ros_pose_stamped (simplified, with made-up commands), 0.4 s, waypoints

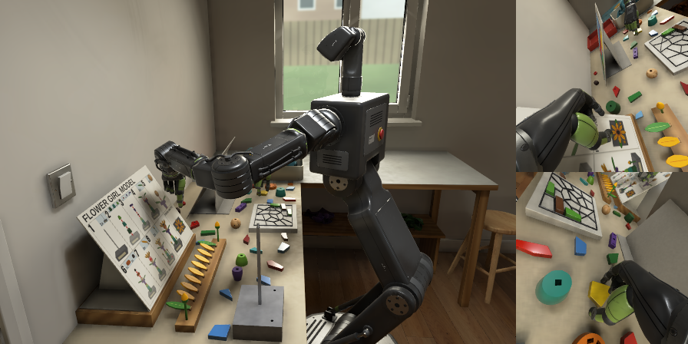R 529 -212 784, 0 -1 -100, 0 100 -1, 34, tips 15 13 125, 15 80 125, 6 43 75, -10 40 66, -21 39 60. L 459 385 960, 0 0 -100, -68 73 0, 17, tips 15 -24 124, 15 -70 125, 7 -44 74, -9 -40 66, -21 -39 59. Base. Camera -433 1173 1438, 55 -77 -31, -82 -58 -2
right_pose: {position: {x: 0.5293, y: -0.2117, z: 0.7844}, orientation: {x: -0.001, y: -1.000, z: 0.003, w: 0.001}}
right_gripper: {position: 0.0338}
right_thumb: {thumb_x: 0.0152, thumb_y: 0.0130, thumb_z: 0.1246}
right_index: {index_x: 0.0153, index_y: 0.0802, index_z: 0.1250}
right_middle: {middle_x: 0.0061, middle_y: 0.0433, middle_z: 0.0747}
right_ring: {ring_x: -0.0097, ring_y: 0.0400, ring_z: 0.0662}
right_little: {little_x: -0.0211, little_y: 0.0392, little_z: 0.0598}
left_pose: {position: {x: 0.4594, y: 0.3848, z: 0.9595}, orientation: {x: -0.366, y: 0.931, z: 0.001, w: 0.003}}
left_gripper: {position: 0.0174}
left_thumb: {thumb_x: 0.0153, thumb_y: -0.0242, thumb_z: 0.1241}
left_index: {index_x: 0.0148, index_y: -0.0697, index_z: 0.1251}
left_middle: {middle_x: 0.0065, middle_y: -0.0435, middle_z: 0.0737}
left_ring: {ring_x: -0.0095, ring_y: -0.0399, ring_z: 0.0656}
left_little: {little_x: -0.0209, little_y: -0.0387, little_z: 0.0593}
base: {forward: 0.0000, left: 0.0000, turn_left: 0.000}

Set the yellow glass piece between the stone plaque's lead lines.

right_pose: {position: {x: 0.5293, y: -0.2117, z: 0.7864}, orientation: {x: -0.002, y: -1.000, z: 0.003, w: 0.001}}
right_gripper: {position: 0.0262}
right_thumb: {thumb_x: 0.0151, thumb_y: 0.0189, thumb_z: 0.1246}
right_index: {index_x: 0.0153, index_y: 0.0756, index_z: 0.1256}
right_middle: {middle_x: 0.0061, middle_y: 0.0432, middle_z: 0.0745}
right_little: {little_x: -0.0206, little_y: 0.0388, little_z: 0.0598}
left_pose: {position: {x: 0.4592, y: 0.3847, z: 0.9596}, orientation: {x: -0.366, y: 0.931, z: 0.000, w: -0.004}}
left_thumb: {thumb_x: 0.0152, thumb_y: -0.0244, thumb_z: 0.1241}
left_index: {index_x: 0.0147, index_y: -0.0693, index_z: 0.1250}
left_middle: {middle_x: 0.0065, middle_y: -0.0437, middle_z: 0.0739}
left_ring: {ring_x: -0.0095, ring_y: -0.0400, ring_z: 0.0654}
left_little: {little_x: -0.0206, little_y: -0.0388, little_z: 0.0593}
base: {forward: 0.0001, left: -0.0001, turn_left: -0.001}
